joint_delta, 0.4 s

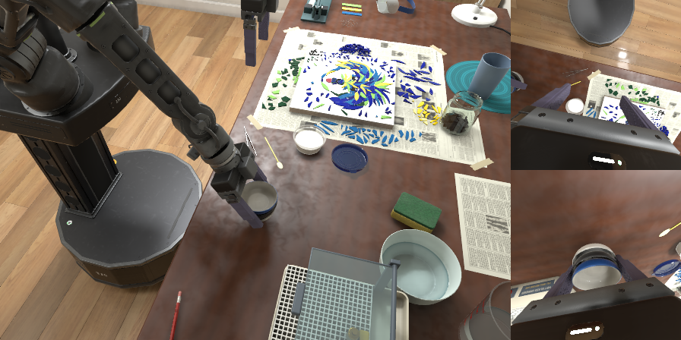R joints -1 34 -14 111 -65 6 50, 612 -264 812, 50 0 -87, 0 100 0, 84. L joints -38 29 -22 91 -9 68 23, 513 71 992, 0 0 -100, 0 100 0, 110. Torso joints 530. Camera 720 -724 1490, -17 62 -76, 97 26 0

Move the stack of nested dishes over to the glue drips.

R464486399553483424502493 L500500500500500499500500
